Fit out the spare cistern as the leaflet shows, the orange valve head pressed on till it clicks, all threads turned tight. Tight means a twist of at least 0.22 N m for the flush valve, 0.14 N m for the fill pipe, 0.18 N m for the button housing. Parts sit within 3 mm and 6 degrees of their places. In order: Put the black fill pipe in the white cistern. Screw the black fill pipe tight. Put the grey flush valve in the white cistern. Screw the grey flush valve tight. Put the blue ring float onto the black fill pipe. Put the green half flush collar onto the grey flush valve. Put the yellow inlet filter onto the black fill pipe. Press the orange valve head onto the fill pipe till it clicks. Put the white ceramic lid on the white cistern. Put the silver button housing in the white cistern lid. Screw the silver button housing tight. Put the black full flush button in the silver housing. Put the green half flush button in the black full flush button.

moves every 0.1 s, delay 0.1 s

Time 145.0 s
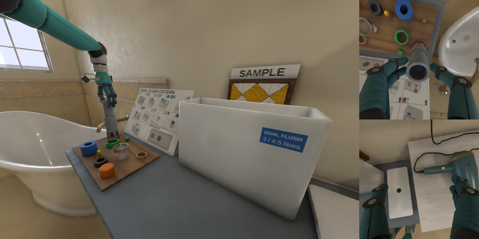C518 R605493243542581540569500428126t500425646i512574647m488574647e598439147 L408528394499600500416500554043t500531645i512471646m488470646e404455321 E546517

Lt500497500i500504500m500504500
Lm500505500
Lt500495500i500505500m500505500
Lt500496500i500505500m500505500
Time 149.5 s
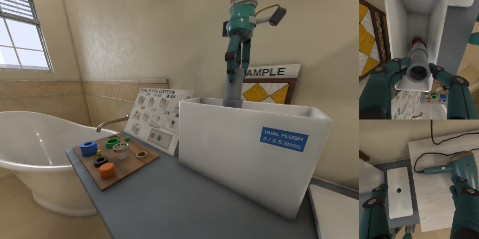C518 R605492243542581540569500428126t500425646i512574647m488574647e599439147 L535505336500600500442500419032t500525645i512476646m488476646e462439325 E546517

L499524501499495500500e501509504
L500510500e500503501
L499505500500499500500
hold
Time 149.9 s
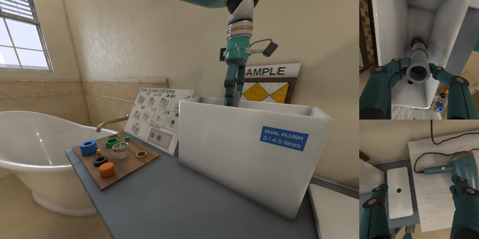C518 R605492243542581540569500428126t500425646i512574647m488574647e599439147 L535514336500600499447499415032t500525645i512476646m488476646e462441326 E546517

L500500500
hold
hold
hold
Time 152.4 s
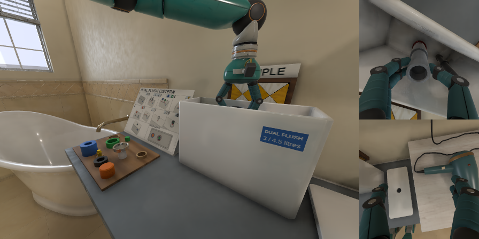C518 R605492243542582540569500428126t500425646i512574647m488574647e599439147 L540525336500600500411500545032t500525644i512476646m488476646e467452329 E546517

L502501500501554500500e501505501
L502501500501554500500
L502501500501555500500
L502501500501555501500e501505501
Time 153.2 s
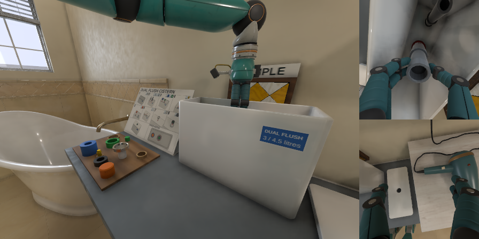C518 R605492243542581540569500428126t500425646i512574647m488574647e598439147 L540525337500600500553500585032t500525645i512476646m488476646e467456330 E546517

L502501499501552500500e500503501
L501501499501541500500
L501501499501528500500t500477491i500519494m500519493
L501501499501516499500t500492498i500507499m500507499
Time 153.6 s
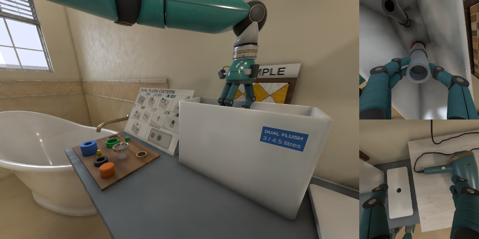C518 R605492243542582540569500428126t500425646i512574647m488574647e599439147 L540525337500600500595500532032t500525644i512476646m488476646e467458330 E546517

L501501499500507499500t500501500i500499500m500499500
Lt500502500i500498500m500498500
Lt500503500i500497500m500497500
hold
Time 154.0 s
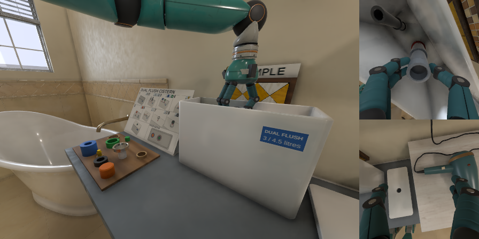C518 R605492243542581540569500428126t500425646i512574647m488574647e599439147 L541525336500600500597500522037t500528645i512473646m488473646e467458330 E546517

hold
L500499501500477500500m500499500
L500499501500453500500e500494499
L500499501499445500500
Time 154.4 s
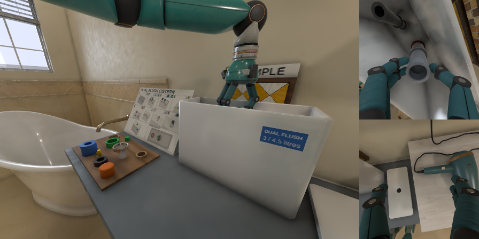C518 R605492243542581540569500428126t500425646i512574647m488574647e599439147 L541525336500600500589500545040t500529645i512471646m488472647e467457330 E546517

L500498500499444500500
L499498500499444500500e499493498
L499498500499444499500
L500498500499444499500i500499500m500499500
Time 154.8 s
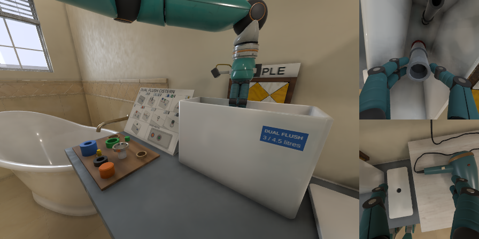C518 R605492243542581540569500428126t500425646i512574647m488574647e598439147 L540524337500600500525500597041t500529645i512472646m488472647e467454329 E546517

L499500500499444500500t500501500e501494498
L499499500499444500500m500499500
L500497500499444500500i500499500m500499500
L499499500499444500500e501495499
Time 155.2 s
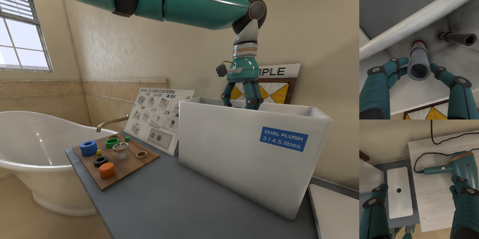C518 R605492243542581540569500428126t500425646i512574647m488574647e598439147 L540524336501600500443500582042t500530645i512471646m488471647e467453329 E546517

L500498500499444500500t500501500
L500498500499444500500e501492498
L500498499499447499500t500501501
L500499499499458499500
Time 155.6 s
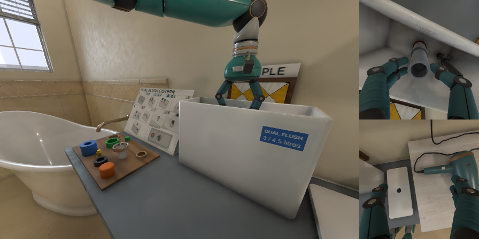C518 R605492243542581540569500428126t500425646i512574647m488574647e599439147 L540523336500600500401500512043t500531645i512470647m488470647e467449328 E546517

L500499500499472500500t500497500i500504500m500504500
L500500500500485500500t500495500i500505500m500505500e501496498
L500500500500493500500t500495500i500505500m500505500
Lt500499500i500505500m500505500
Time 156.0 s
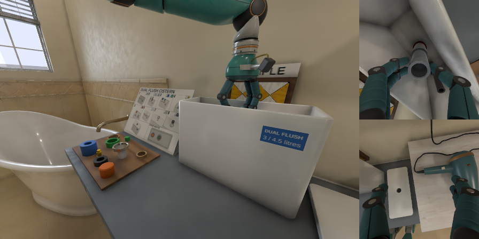C518 R605492243542581540569500428126t500425646i512574647m488574647e599439147 L540523336500600500403500475038t500529646i512474646m488474647e467448327 E546517

Lt500499500i500501500m500502500
L500500500500500500500t500487496i500508498m500508498
Lt500475490i500517494m500517494
L500500500500504500500t500467485i500523491m500524491
L500500500501524500500t500469486
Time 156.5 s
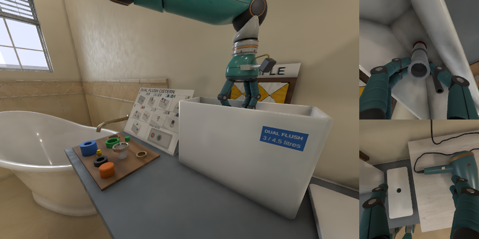C518 R605492243542581540569500428126t500425646i512574647m488574647e599439147 L540523336500600500403500474033t500526645i512476646m488476646e467448328 E546517

L500500500501545500500t500469486i500524491m500524491e499504501
L501500501501554501500
L501500501501556501500
L501500501501557500500e500505502
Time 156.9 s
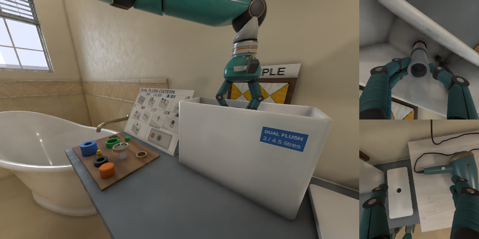C518 R605492243542581540569500428126t500425646i512574647m488574647e599439147 L540523336500600500408500539032t500526645i512477646m488476646e467452328 E546517

L501500501501556500500
L501500500501556500500
L502500500501557500500e501504501
L502500500502557500500
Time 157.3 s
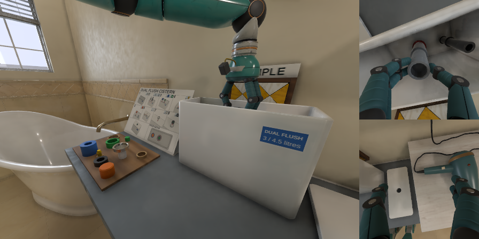C518 R605492243542581540569500428126t500425646i512574647m488574647e599439147 L540523336501600499470501595032t500526645i512477646m488476646e466453329 E546517

L502500500502555500500
L502500500501547500500e502503500
L502500500501537500500
L502500500502527500500
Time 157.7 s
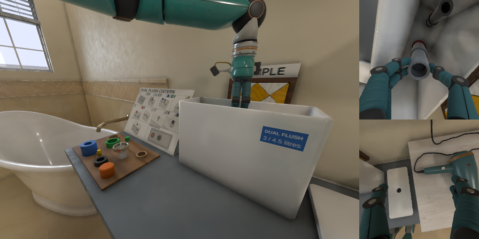C518 R605492243542581540569500428126t500425646i512574647m488574647e599439147 L540523337500600499543501590032t500526645i512476646m488476646e467455329 E546517

L502500499501519500500
L502500499501511500500
hold
hold
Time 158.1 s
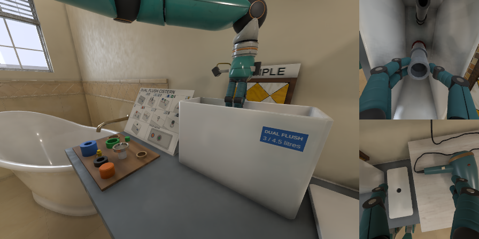C518 R605492243542581540569500428126t500425646i512574647m488574647e599439147 L540523337500600500562501579032t500526645i512476646m488476646e467456329 E546517

Lt500476491i500518494m500518494
Lt500492498i500506499m500506499
Lt500501500i500499500m500499500
Lt500502500i500498500m500498500
Lt500503500i500498500m500497500
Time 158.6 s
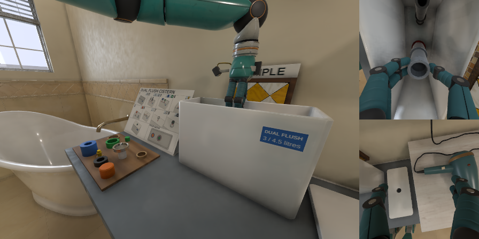C518 R605492243542581540569500428126t500425646i512574647m488574647e599439147 L541523336500600500562500578036t500528645i512474646m488475646e467456329 E546517

hold
Lm500498500
hold
L500497500
L500487500500499500500
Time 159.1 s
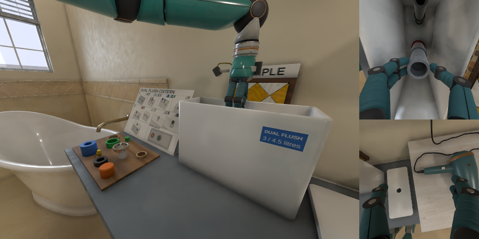C518 R605492243542581540569500428126t500425646i512574647m488574647e599439147 L541523336500600500563500578041t500530645i512472646m488472646e467456329 E546517

L497475501500496499500t500503500i500496500m500496500
L485467503500493499500t500510500i500489500m500489500
L470467505499491500500e470480502
L453480508499490500500t500507500e455484504
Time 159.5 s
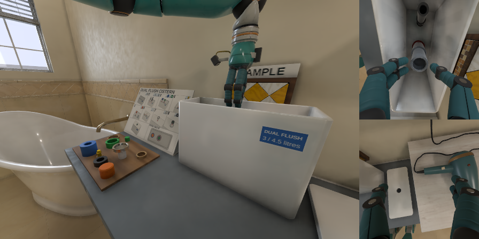C518 R605492243542581540569500428126t500425646i512574647m488574647e598439147 L536512337501600501557499582052t500535645i512466646m488466646e459449330 E546517

L441495510500491501500e443493504
L436500512500491501500i500498500m500498500e439498500
L436500512499491500500e439499495
L436501511499491500500e439499490
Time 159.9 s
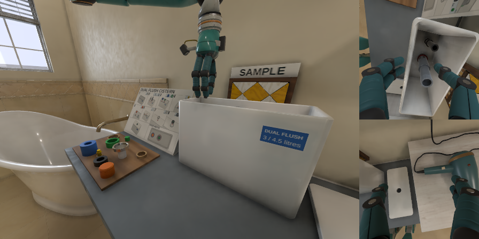C518 R605492243542581540570500428126t500425646i512574647m488574647e598439147 L510508342501600501545499589062t500540645i512461646m488461646e433447329 E546517

L436504511499491501500
L437505512499491501500
L437508512500491500500
L438515512500490500500
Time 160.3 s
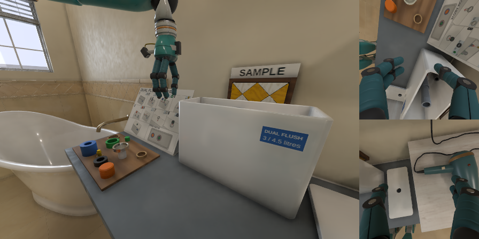C518 R605492243542581540569500428126t500425646i512574647m488574647e598439147 L482510346501600500532500595062t500540645i512461646m488461646e408448321 E546517

L440520511500490501500
L441524511500491501500
L442527511500491500500
L442528511500491500500
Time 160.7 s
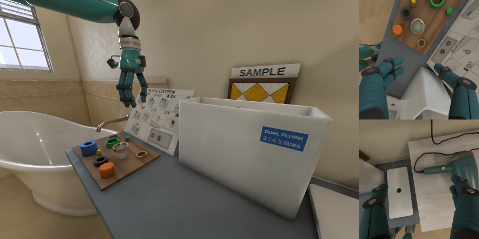C518 R605492243542581540570500428126t500425646i512574647m488574647e598439147 L455519350500600500518500598062t500540645i512461646m488461646e391449309 E546517

L442527511500491500500
L442527511500491500500e482502480
L442527511500490500500
L443527511500490500500
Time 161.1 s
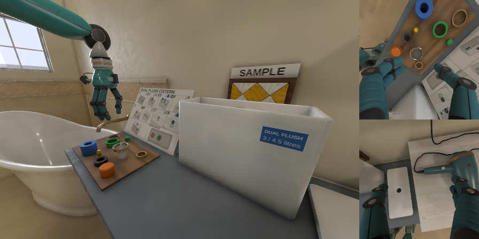C518 R605492243542581540569500428126t500425646i512574647m488574647e599439147 L429531355501600500504500600062t500540645i512461646m488461646e383449300 E546517

L443528511500491501500
L449531510500492501500
L459534508501493500500
L476530505
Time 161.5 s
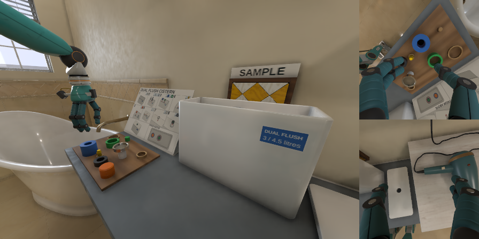C518 R605492243542581540569500428126t500425646i512574647m488574647e599439147 L406544359501600499490501600062t500540645i512461646m488461646e382449299 E546517

L490522502
L498512501
L500505500
hold
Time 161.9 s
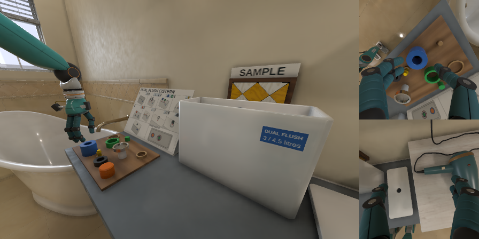C518 R605492243542581540569500428126t500425646i512574647m488574647e599439147 L401553359501600500489500599062t500540645i512461646m488461646e384450302 E546517

hold
hold
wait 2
L502510498500499501500
L503520497t500499500i500501500m500501500
